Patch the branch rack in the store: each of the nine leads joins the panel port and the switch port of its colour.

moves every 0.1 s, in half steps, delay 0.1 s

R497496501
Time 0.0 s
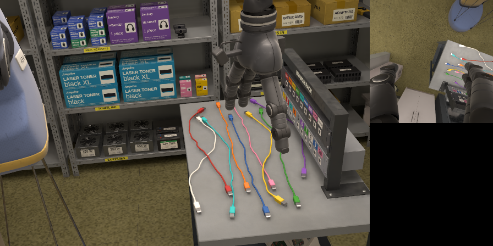C529 R528601432500600500467500594152t500408677i515590678m485590678e435480378

B501502498
B502508494
B505517487
R494496506 B508526480
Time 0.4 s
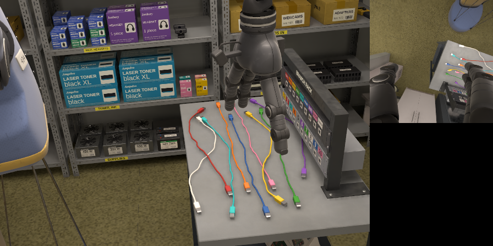C529 R527601431499600500468500595152t500408677i515590678m485590678e434480379

B510535474
B512542468
B515549463
B518555458
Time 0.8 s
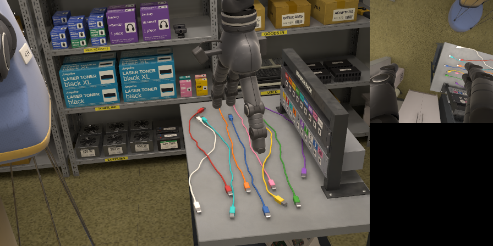C529 R518601434500600500476500597152t500408677i515590678m485590678e424480387

B519560454
B520564451
B522567449
B523569447
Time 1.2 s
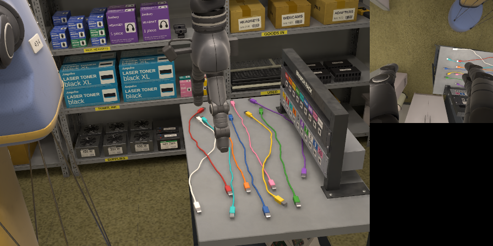C529 R505601438500600500489500599152t500408677i515590678m485590678e406480404

B522569446
B522569447
B522568448
B521565450
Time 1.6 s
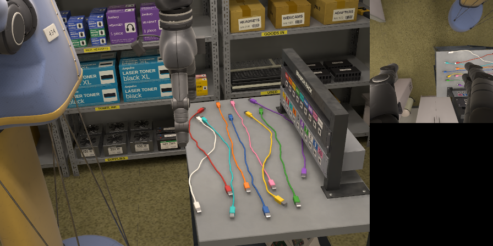C529 R491601444500600500505500600152t500408677i515590678m485590678e388480426

B519561453
B518556457
B516551462
B514543467
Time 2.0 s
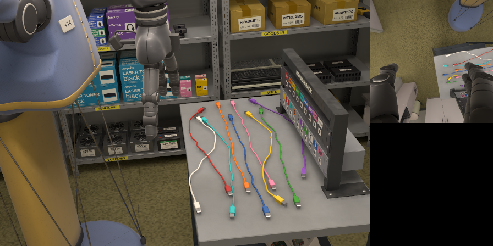C529 R480601452500600500518500598152t500408677i515590678m485590678e374480448

B511536472
B508528478
B505520485
B503511492
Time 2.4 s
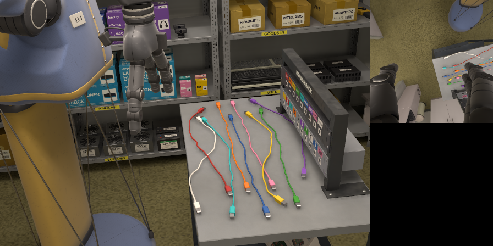C529 R474601457500600500525500597152t500408677i515590678m485590678e368481462

hold
hold
hold
hold
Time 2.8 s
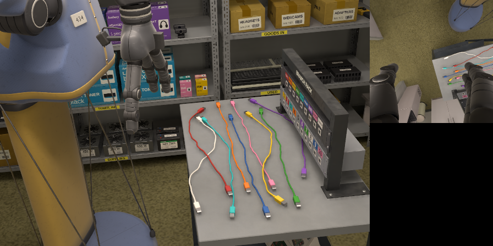C529 R473601457500600500526500597152t500408677i515590678m485590678e367480465

hold
hold
hold
hold
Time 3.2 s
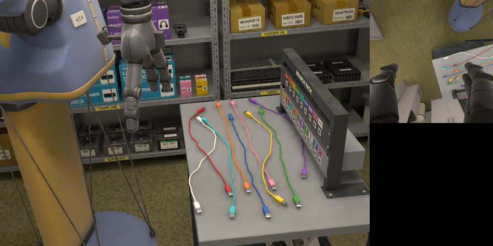C529 R473601458500600500526500597152t500408677i515590678m485590678e367480465

R501502509
R504506520499498497500
R511514535498496493500
R517522550497494491500
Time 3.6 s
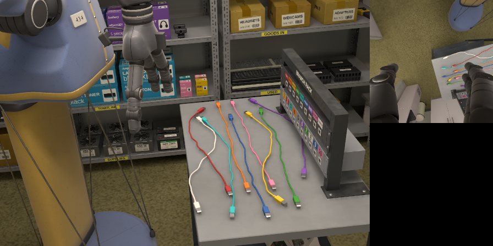C529 R474602459500600500526500597152t500408677i515590678m485590678e367480465

R522532566498492489500
R528540579498492489500
R532544587499492489500
R533544589499492489500
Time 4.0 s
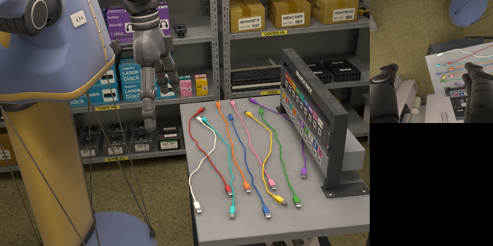C529 R480610473508600497520501598152t500408677i515590678m485590678e370483462

R533546589499492489500
R531546589500492487500
R531544589500492487500
R533544589500492487500
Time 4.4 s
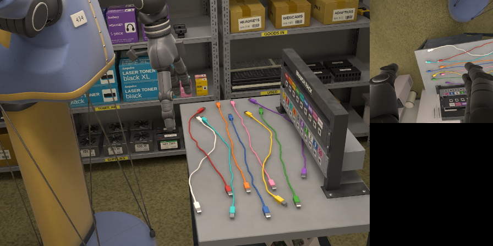C529 R488620491515599497515501599152t500408677i515590678m485590678e381485461

R535544590500492487500
R533546589500492487500
R533546589500492487500
R533546589502492488500
